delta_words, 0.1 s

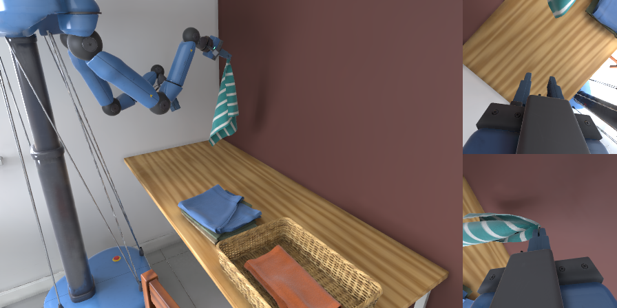R -18 166 1584, 69 42 58, 43 -89 14, 2. L -319 470 1762, 42 89 -19, -42 0 -91, 35. Base. Camera 805, 0 39 92, 100 0 0

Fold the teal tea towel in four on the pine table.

R right 2 near 3 tipaway 0 close 2 L right 1 up 1 near 2 tipaway 0 B499502501
